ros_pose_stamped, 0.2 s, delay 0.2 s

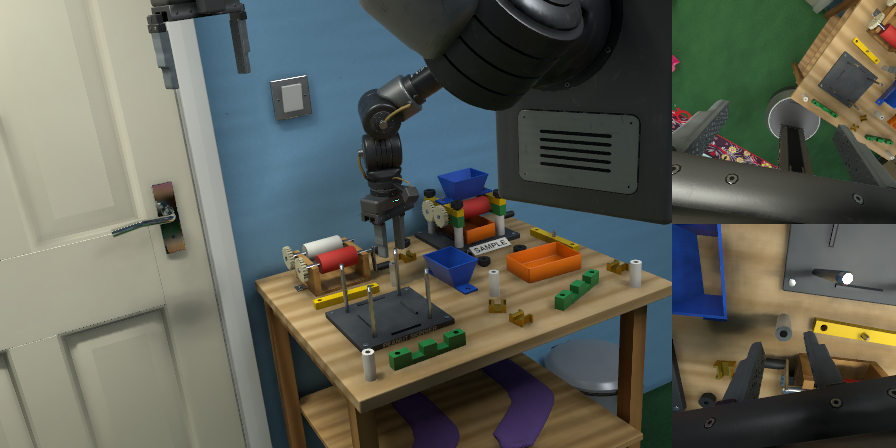R 625 -186 86, -1 0 -100, 0 100 0, 42. L 556 226 518, 0 0 -100, 0 -100 0, 110. Base. Camera -236 743 611, 70 -63 -34, -70 -71 -12
right_pose: {position: {x: 0.6255, y: -0.1859, z: 0.0863}, orientation: {x: 0.001, y: -1.000, z: 0.000, w: 0.003}}
right_gripper: {position: 0.0416}
left_pose: {position: {x: 0.5560, y: 0.2257, z: 0.5177}, orientation: {x: 1.000, y: 0.000, z: 0.000, w: 0.000}}
left_gripper: {position: 0.1100}
base: {forward: 0.0000, left: 0.0000, turn_left: 0.000}

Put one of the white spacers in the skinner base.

right_pose: {position: {x: 0.6256, y: -0.1859, z: 0.0751}, orientation: {x: -0.001, y: -1.000, z: 0.000, w: 0.000}}
left_pose: {position: {x: 0.5556, y: 0.2258, z: 0.5179}, orientation: {x: 1.000, y: 0.000, z: 0.000, w: 0.000}}
